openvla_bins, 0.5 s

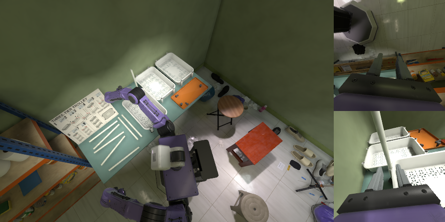R -308 -188 1305, 68 -39 63, 68 65 -33, 36. L -301 550 979, 2 43 90, -91 38 -16, 38. Base. Camera 1259, -2 -44 -90

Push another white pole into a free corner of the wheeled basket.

93 169 109 95 99 145 99 128 128 128 128 128 128 104 128 128 128
